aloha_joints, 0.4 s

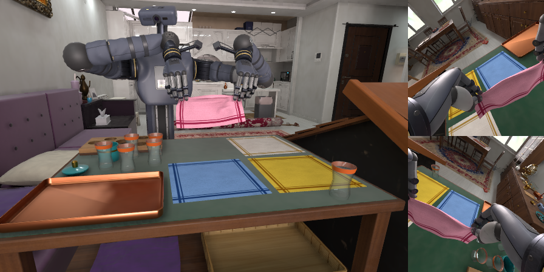R joints 94 27 -79 113 59 -98 98, 523 -37 217, 6 15 -99, 97 -26 2, 0, tips 14 45 122, 19 56 125, 3 52 124, -13 50 122, -28 52 109. L joints 77 44 -58 106 66 -81 44, 574 139 214, -2 -16 -99, -97 25 -2, 0, tips 15 -35 123, 21 -47 124, 4 -45 124, -13 -47 121, -28 -49 109. Torso joints 576. Base. Camera 1272 -272 286, -89 37 -26, 38 93 0
[1.339, 0.765, -1.005, 1.849, 1.160, -1.408, 0.772, 0.00, 0.015, -0.035, 0.123, 0.021, -0.047, 0.124, 0.004, -0.045, 0.124, -0.013, -0.047, 0.121, -0.028, -0.049, 0.109, 1.639, 0.471, -1.374, 1.978, 1.024, -1.717, 1.719, 0.00, 0.014, 0.045, 0.122, 0.019, 0.056, 0.125, 0.003, 0.052, 0.124, -0.013, 0.050, 0.122, -0.028, 0.052, 0.109, 0.576, 0.000, 0.000, 0.000]

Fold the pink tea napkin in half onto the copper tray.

[1.339, 0.766, -1.005, 1.851, 1.160, -1.408, 0.773, 0.00, 0.020, -0.071, 0.105, 0.018, -0.026, 0.114, 0.005, -0.036, 0.119, -0.013, -0.047, 0.121, -0.028, -0.049, 0.109, 1.639, 0.472, -1.374, 1.979, 1.024, -1.718, 1.720, 0.00, 0.020, 0.076, 0.104, 0.020, 0.034, 0.115, 0.004, 0.045, 0.120, -0.013, 0.051, 0.122, -0.028, 0.053, 0.109, 0.576, 0.008, 0.000, 0.000]
